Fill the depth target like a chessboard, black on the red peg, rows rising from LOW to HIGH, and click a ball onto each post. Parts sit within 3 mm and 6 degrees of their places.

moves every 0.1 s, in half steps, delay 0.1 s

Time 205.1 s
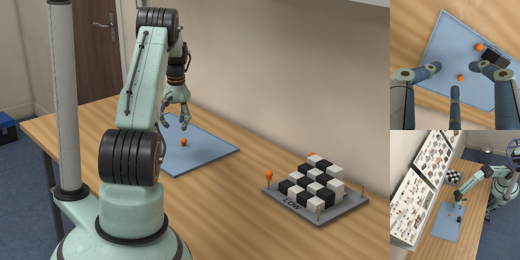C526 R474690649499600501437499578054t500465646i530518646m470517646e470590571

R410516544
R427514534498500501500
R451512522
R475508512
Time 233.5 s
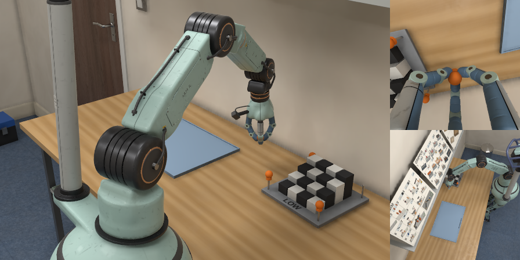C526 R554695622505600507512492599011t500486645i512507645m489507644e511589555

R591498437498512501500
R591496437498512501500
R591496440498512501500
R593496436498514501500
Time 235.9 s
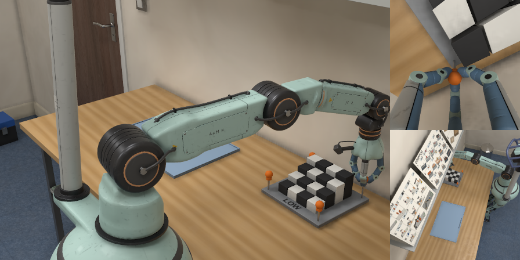C526 R621708576504600502541496591011t500486645i512506645m489507644e544628534

hold
hold
R500508500
R500516500
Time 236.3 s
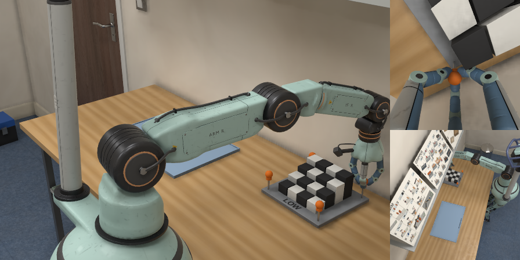C526 R621710576504600502541496591011t500486645i512506645m489507644e544628534

R500518500
R500522500i467478470m530479474
R501522502
Ri466481470m533481471
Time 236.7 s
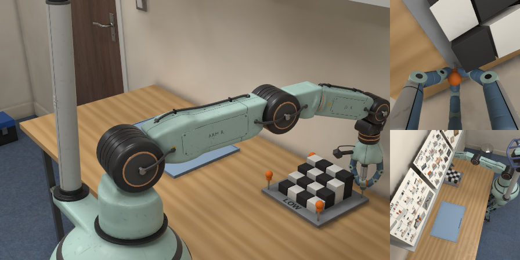C526 R621710576504600502541496591011t500486645i512506645m489506644e544630534

R500512500
R500504500
R501500502
R501496502
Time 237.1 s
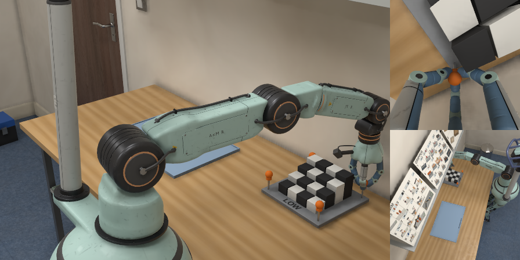C526 R621710576504600502541497591011t500486645i512507645m489507644e544629534

hold
hold
Rt500515492i481489488m519489488
Rt500501500i499500500m501500500
Rt500498500i501501500m499501500
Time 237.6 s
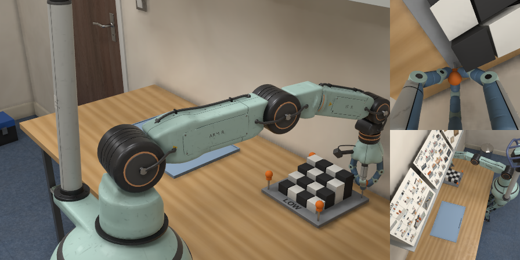C526 R621710576504600502541497591012t500485645i512507645m488507645e544629534

R500498500t500497499i503502499m497502499
Rt500493500i507504500m493504500
Rt500491500i508505500m491505500
Rt500493501i506504501m493504501
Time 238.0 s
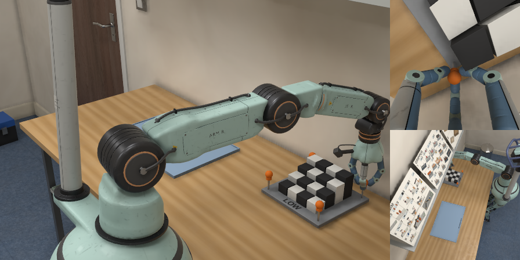C526 R622710576504600502541496591025t500479646i518510645m483510645e544629534

Rt500497501m497502501
R500492500i501501501
R500476500
R499454498
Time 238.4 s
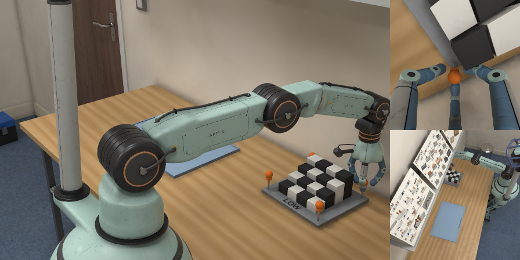C526 R622708576504600502541496591036t500474647i522513646m478513646e544627534

R497432499
R494424496t500488500i511506500m489506500
R485434492t500476500i521512500m479512500
R469442482t500477500i521512500m479512500
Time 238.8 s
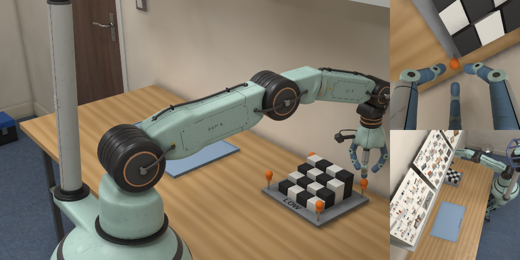C526 R621694576504600502541496591049t500467647i528516647m473516646e542614533

R446446471
R427450460
R421456457
R423464458
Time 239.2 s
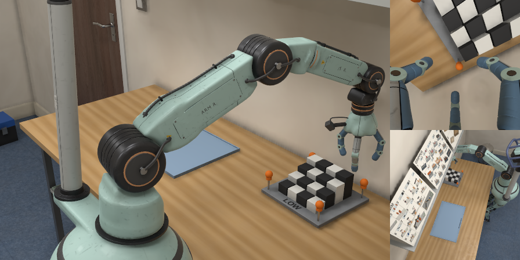C526 R608683569505600503541496591087t500448647i545526647m456526646e532586528

R430468461
R445474469
R463482480
R479492490
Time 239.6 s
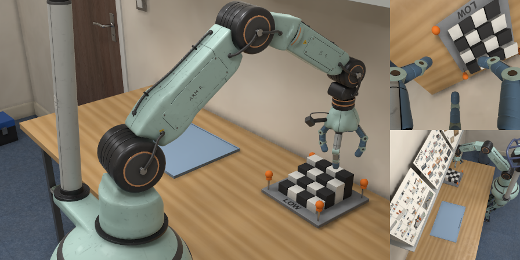C526 R595676561505600503541495591088t500448647i545526647m455526646e523573523

hold
hold
hold
hold
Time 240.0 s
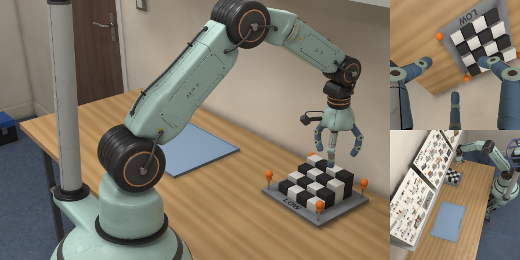C526 R593676561504600502541496591088t500448647i545526647m455526646e522572523

hold
hold
hold
hold
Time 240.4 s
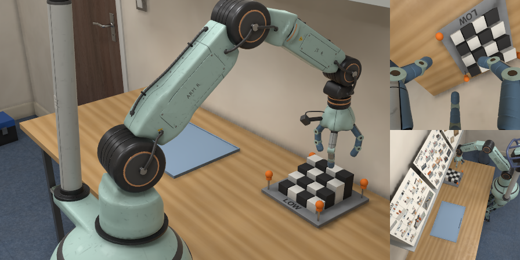C526 R593676561504600502541496591088t500448647i545526647m455526646e522572523

hold
hold
hold
hold
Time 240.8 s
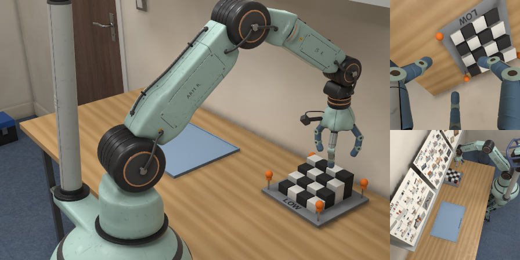C526 R593676561504600502541496591088t500448647i545526647m455526646e523572523

done
